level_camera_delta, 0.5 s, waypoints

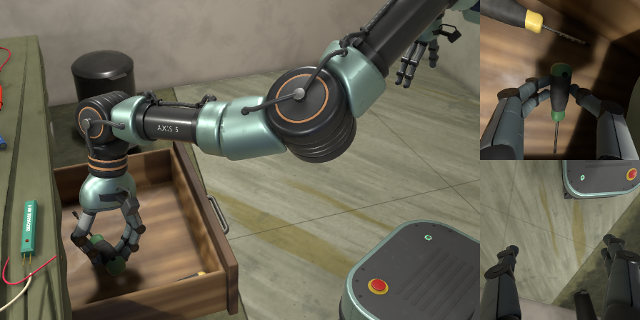R 459 614 1235, 0 100 0, -71 0 -70, 126, tips 0 -75 146, 12 74 147, -12 74 147. L -213 641 622, -7 97 -25, -79 -21 -57, 26, tips 0 22 145, 12 -21 146, -12 -22 146. Camera 693, 0 59 81, 100 0 0

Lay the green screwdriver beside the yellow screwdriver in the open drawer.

R500500500500500500500 L529496503497457502484t500476489i500521492m500519492
